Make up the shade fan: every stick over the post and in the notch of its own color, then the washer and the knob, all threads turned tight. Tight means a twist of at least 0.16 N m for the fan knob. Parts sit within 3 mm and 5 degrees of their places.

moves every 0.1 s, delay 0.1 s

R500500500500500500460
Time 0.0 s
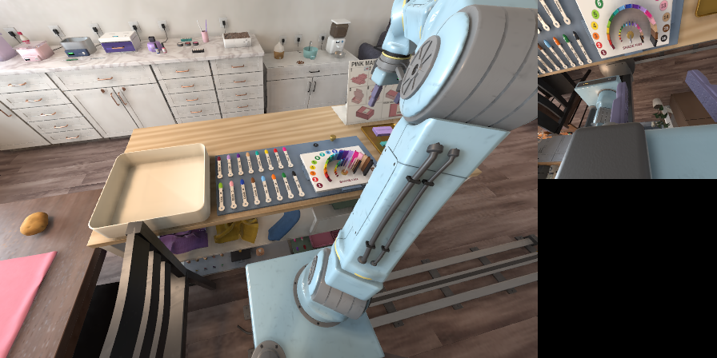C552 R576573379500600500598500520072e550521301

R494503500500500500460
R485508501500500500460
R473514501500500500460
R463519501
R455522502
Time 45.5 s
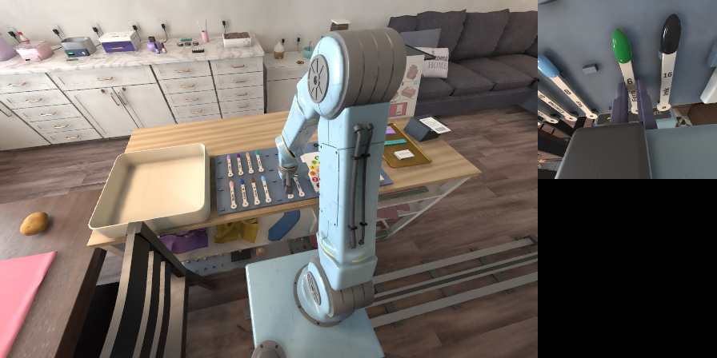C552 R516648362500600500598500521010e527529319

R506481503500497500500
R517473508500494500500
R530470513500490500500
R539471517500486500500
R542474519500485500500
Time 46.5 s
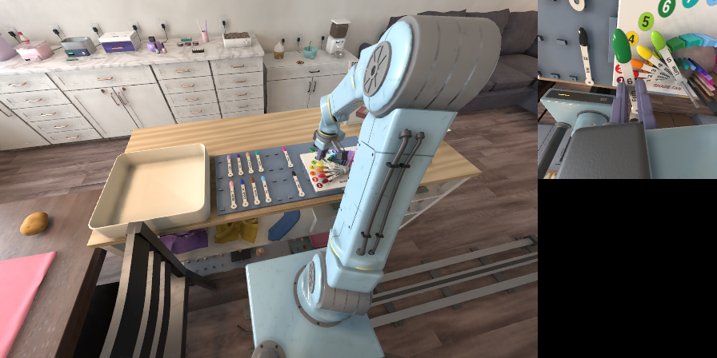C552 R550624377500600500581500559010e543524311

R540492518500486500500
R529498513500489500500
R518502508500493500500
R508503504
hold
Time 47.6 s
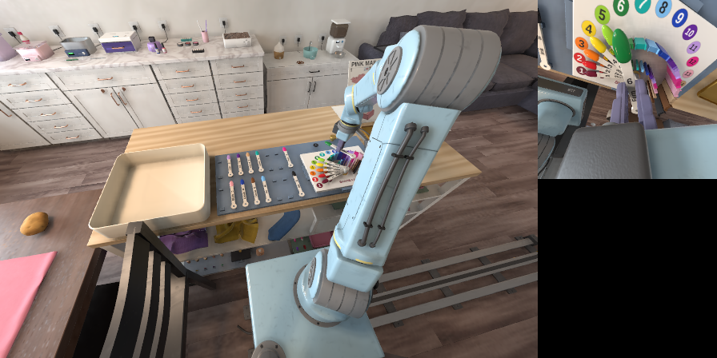C552 R567623385500600500568501574010e552528318

R500518499
R500526500
R500529500
R500529500
R500520500
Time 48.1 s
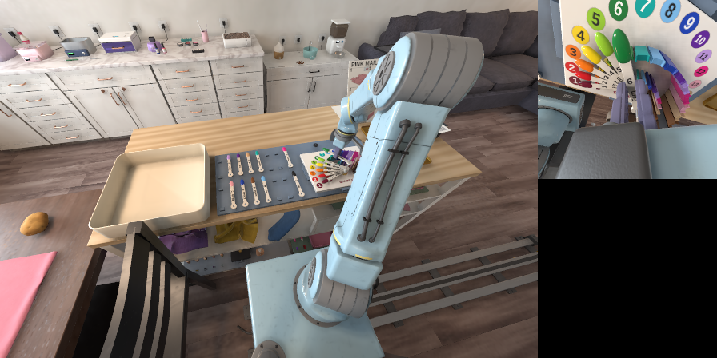C552 R567633385500600499567501574010e554531323

R500511500
R500504500
hold
hold
R500500500500500500511
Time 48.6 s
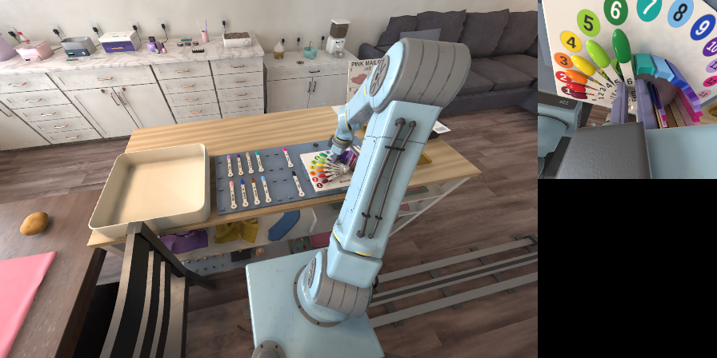C552 R567639385500600500568500574010e554533326

hold
hold
hold
R500499500
R499492499
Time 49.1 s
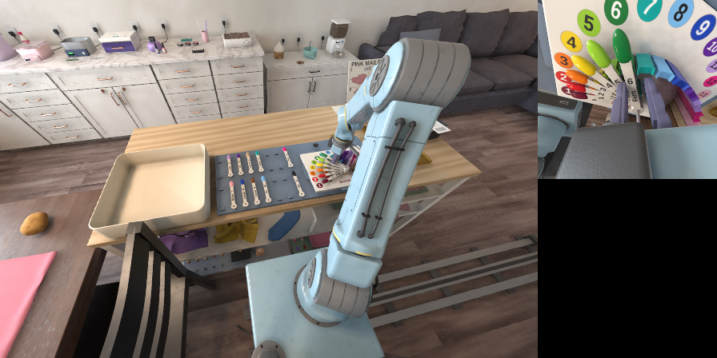C552 R567639385500600500568500574022e554533326

R496485499
R484484502500503500500
R470487504500507500500
R457493506500510500500
R450498506500511500500
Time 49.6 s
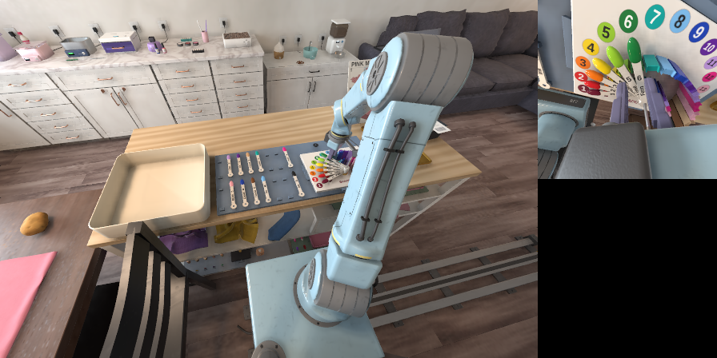C552 R560633386500600500571500570022e550531323

R447502507500512500500
R445504506500512500500
R445506506500512500500
R446507507500512500500
R448508507500512500500
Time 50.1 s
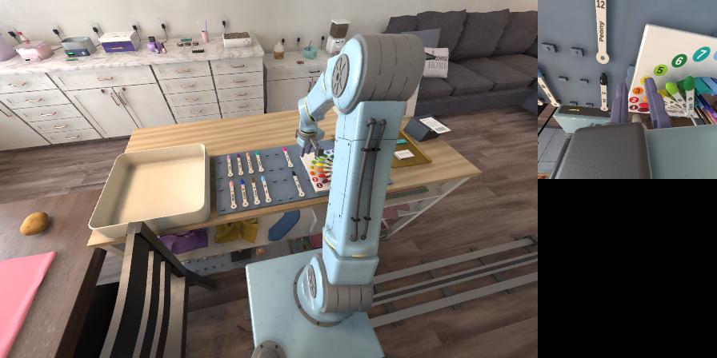C552 R531634389500600500585500553022e536532326

R447509507500512500500
R446510506500512500500
R448510506500512500500
R451511506500511500500
R455511506500510500500
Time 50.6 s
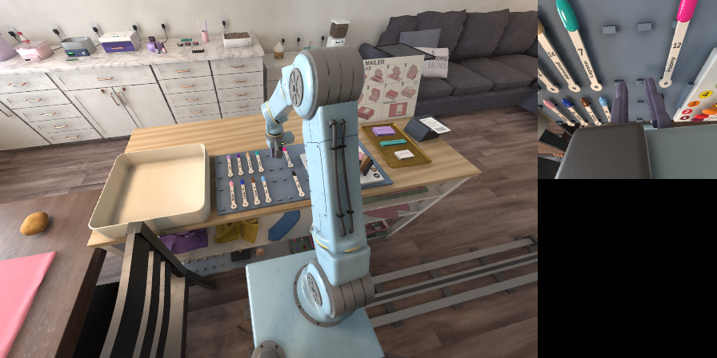C552 R503639393500600500595500532022e520537331

R467510505500507500500
R479508503500505500500
R491505501
R497501500
hold
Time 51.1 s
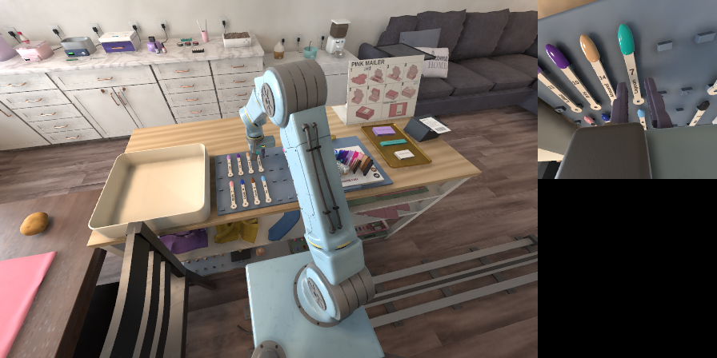C552 R487644395501600500598500521022e510543335

hold
R501508500
R502515500
R502513501
R502505501
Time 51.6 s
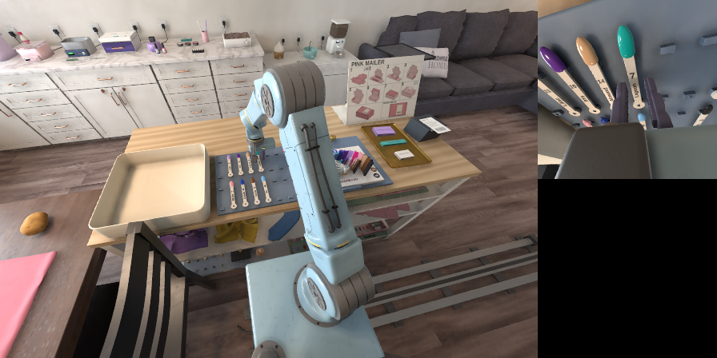C552 R487647395500600500598500521022e510544336

hold
R501501500
R501500500500499500478
R500500500
hold
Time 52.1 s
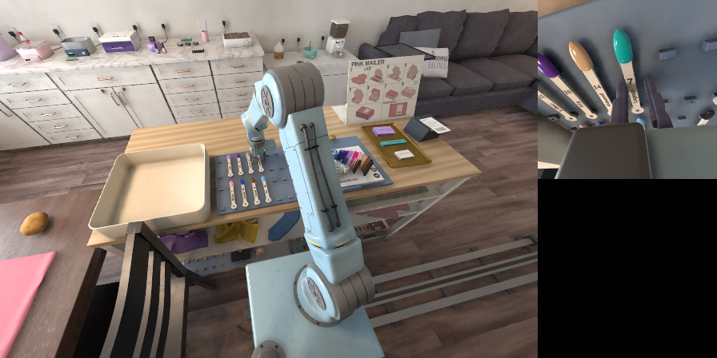C552 R488648395500600500598500521020e510545337

hold
hold
hold
R501499500
R502491500
